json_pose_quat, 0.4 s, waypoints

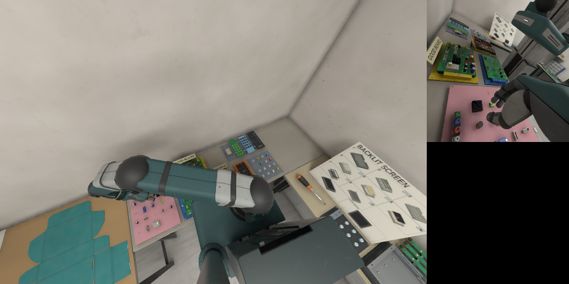R 280 422 885, 10 -11 -99, -58 -82 3, 20, tips 15 29 124, 24 64 125, 6 64 125. Base. Camera 7 151 1684, 51 -18 -84, -32 -95 0
{"arm": {"position": [0.280, 0.422, 0.885], "rotation": [0.036, 0.951, -0.302, 0.065], "gripper": 0.020, "thumb": [0.015, 0.029, 0.124], "index": [0.024, 0.064, 0.125], "middle": [0.006, 0.064, 0.125]}, "base": [0.000, 0.000, 0.000]}

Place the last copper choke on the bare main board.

{"arm": {"position": [0.281, 0.421, 0.885], "index": [0.024, 0.064, 0.126], "middle": [0.006, 0.065, 0.126]}, "base": [0.040, 0.002, 0.073]}
